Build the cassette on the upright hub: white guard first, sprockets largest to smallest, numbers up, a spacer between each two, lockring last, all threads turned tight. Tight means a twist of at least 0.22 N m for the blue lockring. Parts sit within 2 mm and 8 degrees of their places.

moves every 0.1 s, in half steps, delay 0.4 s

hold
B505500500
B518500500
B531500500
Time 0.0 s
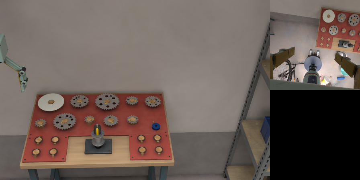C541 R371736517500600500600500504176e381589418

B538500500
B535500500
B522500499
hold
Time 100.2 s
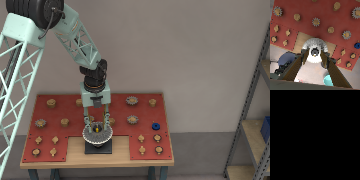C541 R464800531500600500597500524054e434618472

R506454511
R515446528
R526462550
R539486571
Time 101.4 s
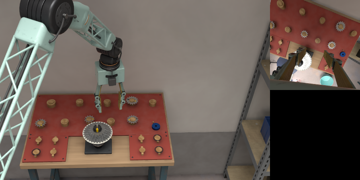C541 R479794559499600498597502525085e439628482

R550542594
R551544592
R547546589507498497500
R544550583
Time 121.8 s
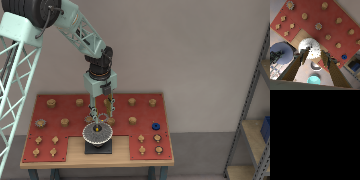C541 R469788535501600502580498560059e433613467

hold
hold
hold
R500502500500498498500
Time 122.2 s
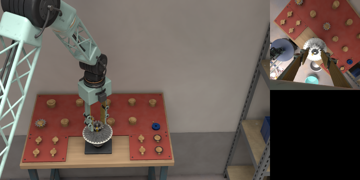C541 R464795531500600500576500565059e433615469

R500502498
R500504498500498500500
R502506500
R500508500
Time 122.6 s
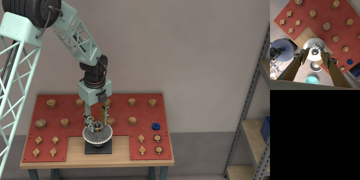C541 R465795531500600500576500565059e433615470

R500508500
R500510500
R502512500
R500508500
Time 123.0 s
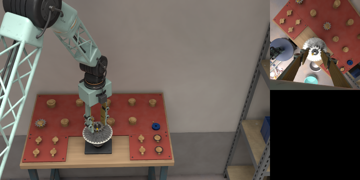C541 R465797531500600500575500566059e433616470

R500506500
hold
hold
hold
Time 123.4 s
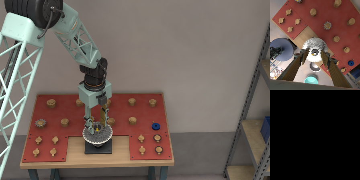C541 R465799531500600500576500566059e434617471

R502502500500500500515
hold
hold
hold
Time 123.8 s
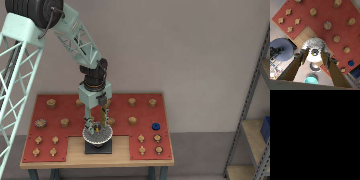C541 R465799531500600500575500566059e434617472

R498496500
R500486500
R504472501500500500483
R518458504
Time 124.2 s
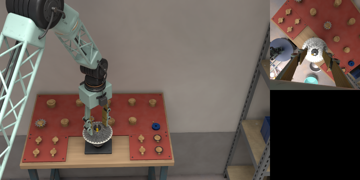C541 R465799531500600500575500566074e434617472

R536452505500502500500
R564466509500504500500
R587488514500506500500
R600510518500510500500
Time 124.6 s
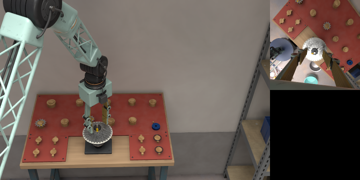C541 R465795531500600500575500566072e433616470

R605522517500512500500
R605532517500512498500
R603542517500512498500
R597548516501512496500
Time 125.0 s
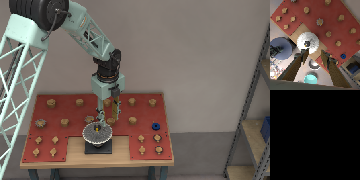C541 R481789534500600500578500563057e438615466

R597554516501512496500
R595556515501512494500
R595558515503512495500
R589558514503512496500
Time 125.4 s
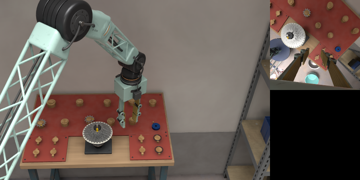C541 R503796537498600499583502555057e453626471

R581560512503510496500
R563560511
R543552509503502495500
R522542504
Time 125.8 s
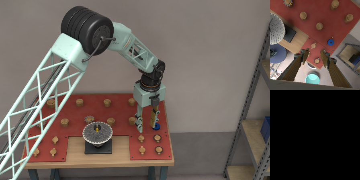C541 R524808540498600499588502547057e468641476

R506530499
R500514500
hold
hold
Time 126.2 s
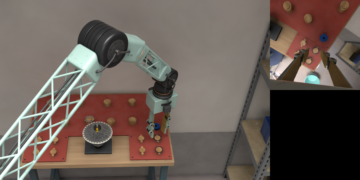C541 R536820543498600499590502544057e479654479

hold
R500508502
R500516502
R500520502
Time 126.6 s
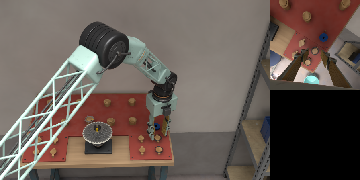C541 R537823542500600500590500544057e480656480

R500518500
R500514500
R500510500
hold
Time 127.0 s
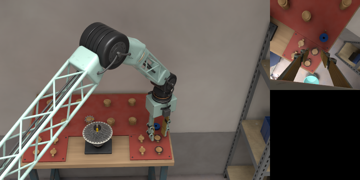C541 R537825543500600500590500544057e480657481

hold
R500500500500500500473
hold
hold
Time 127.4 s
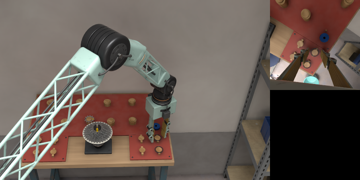C541 R537828543500600500590500544057e481659482

hold
hold
hold
R500498500
R500488500
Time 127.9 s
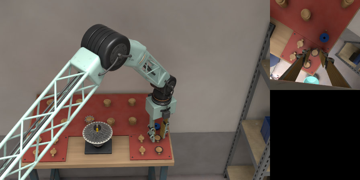C541 R537828543500600500590500544040e481659482

R496474499
R480458496
R463448492
R441440490
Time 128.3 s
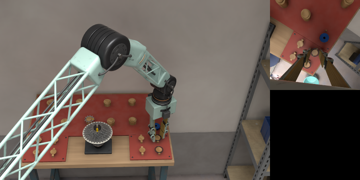C541 R537827543500600500590500544039e481659482

R425438487
R417440487
R415444487
R415448487
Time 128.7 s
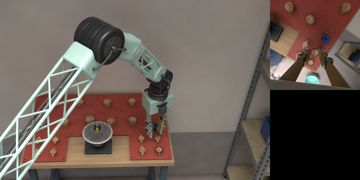C541 R531817542501600501590499544039e476651479

R415446487
R415444487
R413446486
R413450486
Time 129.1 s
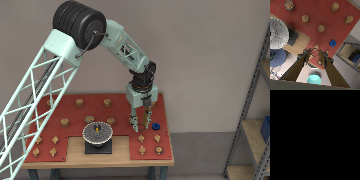C541 R513805539502600501590498544039e463635475

R411454486
R409462486
R407474483
R417494485
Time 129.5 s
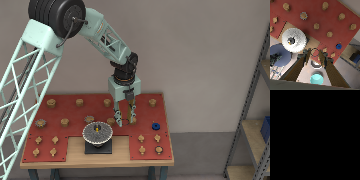C541 R494793536502600501590498544039e449622470

R431516490497500504500
R454536495
R474546497
R490540498
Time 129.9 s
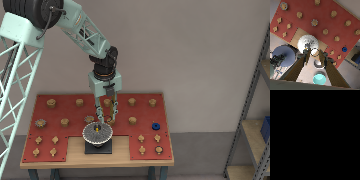C541 R474785532502600501590498544039e435613464

R496526499
R498510500
R500504500
hold
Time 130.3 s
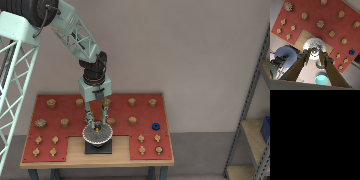C541 R465793531501600499590500544039e431613468

hold
hold
R500502500
R500506500
R500508500
